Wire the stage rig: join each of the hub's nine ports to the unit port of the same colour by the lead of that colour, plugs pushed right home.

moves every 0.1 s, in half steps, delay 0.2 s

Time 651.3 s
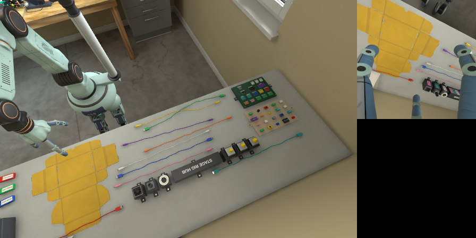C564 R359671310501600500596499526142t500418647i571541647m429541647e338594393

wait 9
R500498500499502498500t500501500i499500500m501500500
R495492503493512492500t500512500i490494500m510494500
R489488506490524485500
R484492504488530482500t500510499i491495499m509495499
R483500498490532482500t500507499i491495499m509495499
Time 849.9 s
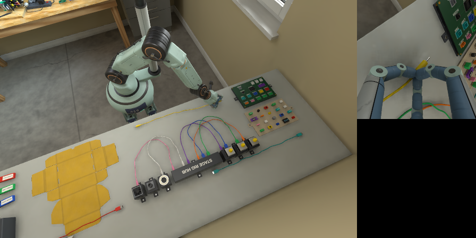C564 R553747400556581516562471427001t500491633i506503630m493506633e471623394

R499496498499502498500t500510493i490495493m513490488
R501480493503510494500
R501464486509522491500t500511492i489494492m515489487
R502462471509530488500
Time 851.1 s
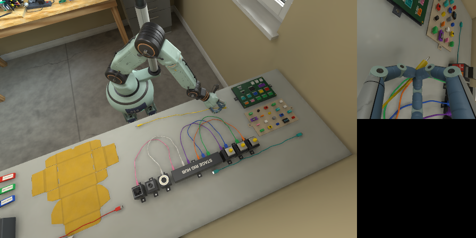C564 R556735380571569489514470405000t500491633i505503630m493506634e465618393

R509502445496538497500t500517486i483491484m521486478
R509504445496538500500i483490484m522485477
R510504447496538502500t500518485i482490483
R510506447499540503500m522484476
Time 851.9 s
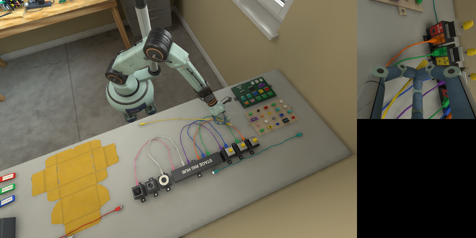C564 R560736356553569451462468413000t500492633i505503630m493507634e472624394

R509516454511536503500t500514489i486492488m518487482
R509516454514536501500t500513490i487492489m517487483
R511518458517534502500
R510524460521532500500
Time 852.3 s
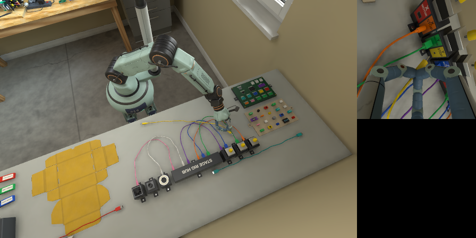C564 R561740345537574444440472425000t500491633i505503630m493507634e477631392

R510528467521528500500
R506518481513516499500
hold
hold
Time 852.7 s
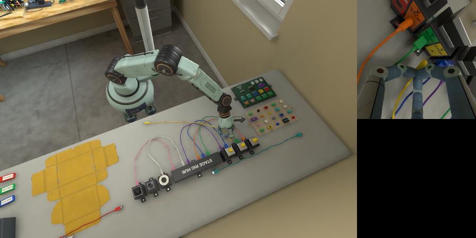C564 R563745338524582448425482436000t500491633i505503630m493507634e481639388

hold
hold
R507504492496502497500
R510508485494504497500
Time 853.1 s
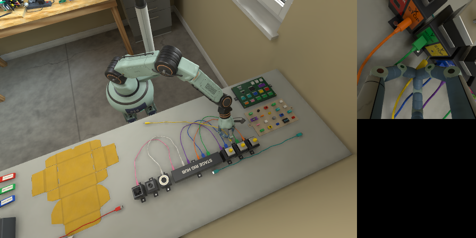C564 R563745338525582449425483436000t500491633i505503630m493507634e482640387

R508508486495502498500
R503504489
R502500492
R502500492
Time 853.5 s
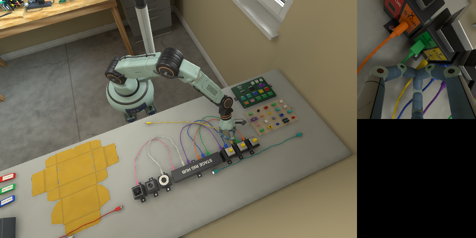C564 R565746335525580446424482438000t500491633i505503630m493507634e483643387

R504500491
R504500491
R503498494t500514489i486492488m518487482
Rt500516487i484491485m520486479
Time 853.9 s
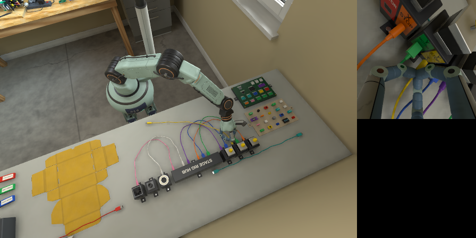C564 R566746333525580446424481438000t500491633i505503630m493507634e483644386

Rt500517486i482490483m522485477
Rt500518485i481489482m522484475
R501502497
R503500494
R504500491
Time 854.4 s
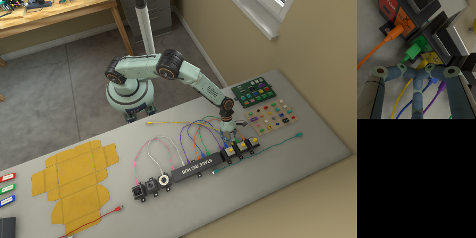C564 R566746333525580446424482438000t500491633i505503630m493507634e483644386

R505500488
R506500485
R505500484
R507502483
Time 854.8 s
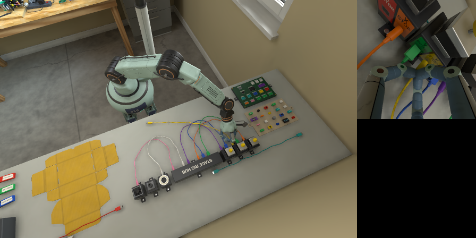C564 R566746332525580446424482438000t500491633i505503630m493507634e483645385

R507502483m523484475
R507500483
hold
R507502483
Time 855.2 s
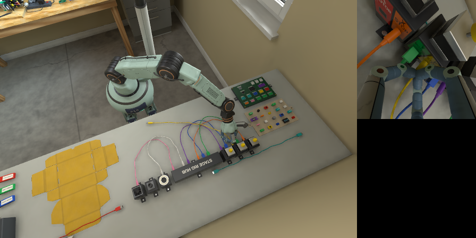C564 R567746331525580446424482438000t500491633i505503630m493507634e484646385

hold
hold
hold
R503500489
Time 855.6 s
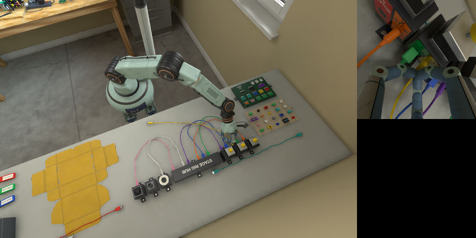C564 R567746331525580446424482438000t500491633i504503630m492506635e484646385

R503500496
R500502500
R498502501
hold
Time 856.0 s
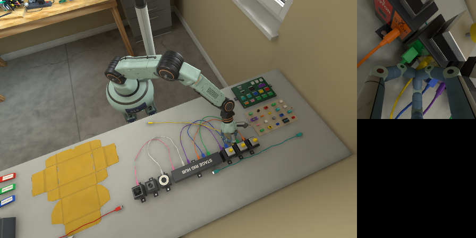C564 R567746331525580446424482438000t500491633i504503630m492506635e483645385

Rt500517486i484490484m522485477
Rt500514490i488492489m518487483
hold
hold
Rt500509492i492495492m513490487
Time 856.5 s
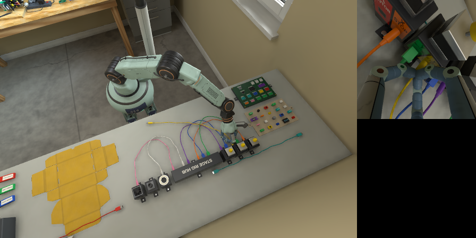C564 R567746331525580446424482438000t500491634i504503631m493506635e483645385

Rt500501496i501500498m503496494
Rt500495499i507504502m496500498
Rt500494499i508504502m494501498
Rt500494501m494501500
R503500501t500494501i505503502
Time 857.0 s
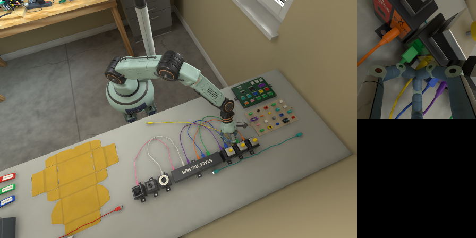C564 R566746331525580446424482438004t500489632i508504631m491506632e483645385

Rt500495502i502501501
Ri501501501
hold
hold
hold
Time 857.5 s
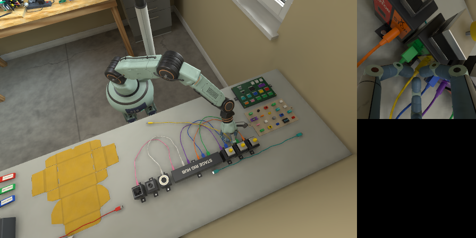C564 R566746331525580446424482438013t500485632i512507632m487507633e483645385

R483482514500504500500t500490502i507504501m494504500
R462466526498510501500t500488502i508505501m493504500
R444464531499522503500t500493501i505503500m496503500
R433472532499532503500t500501499i501500499m499501500
R428480530499536503500t500504499m501500500
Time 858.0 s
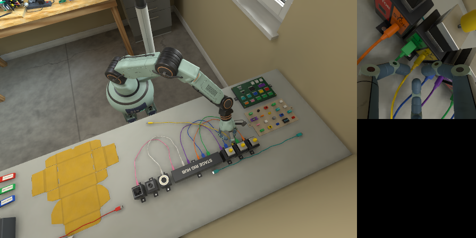C564 R561742334522580444421481442028t500476634i518511633m482510633e480638388

R426484531499536503500
R425486530500538504500t500502500
R424488528500538504500
R424492528502538504500
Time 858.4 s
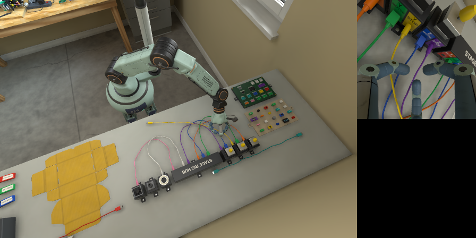C564 R547738340508580440410480461026t500478633i518510632m482511633e477631391

R421494527502538504500
R421494527500538504500
R423496526500538504500
R423498526502538504500
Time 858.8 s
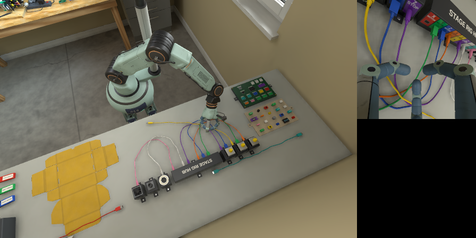C564 R530736346490581442403479487025t500479633i518510632m482511632e474626393

R422498524502536504500
R424498523502536504500
R422500524502538504500
R421502523502538504500
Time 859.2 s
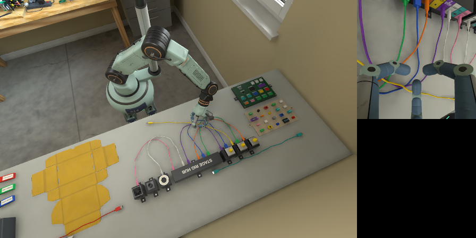C564 R512736352473581447404477513025t500479633i518510632m482511632e470622394

R421502523502536504500
R423502522503536501500
R424504523503536501500
R421506523504536503500
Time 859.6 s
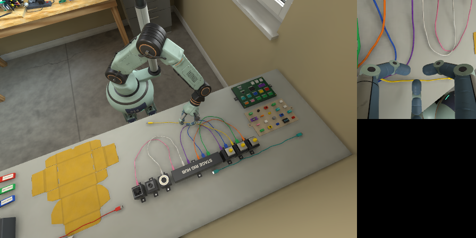C564 R495736358459581458411475539025t500479633i518510632m482511632e466618393

R421506523504536503500
R422506520502536504500
R422508520501536502500
R424512519503536501500
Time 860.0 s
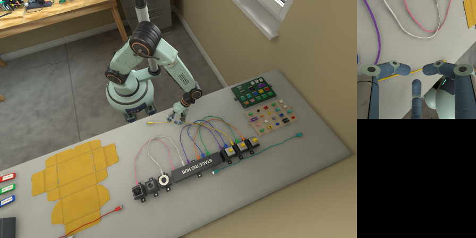C564 R477737363449581472425473560025t500479633i518510632m482511632e461615391

R427514517503534501500
R435518515503532501500
R447518511503526501500
R469512506503514501500
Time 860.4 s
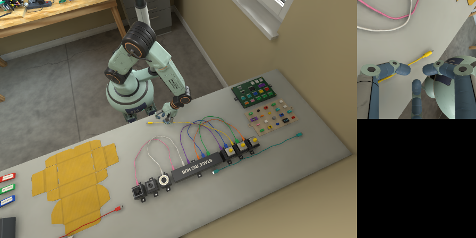C564 R460740368443581488444472578025t500479633i518510632m482511632e456613387

hold
hold
hold
R485516494500504500500
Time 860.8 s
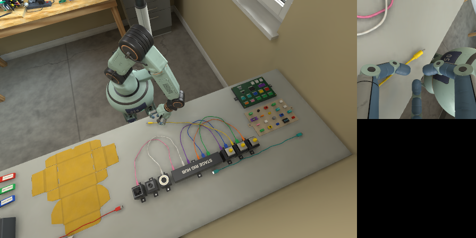C564 R453742369442581496454470584025t500479633i518510632m482511632e454613384

R469534490500506500500
R469540490500506500500
R478536494498504501500
R483532498
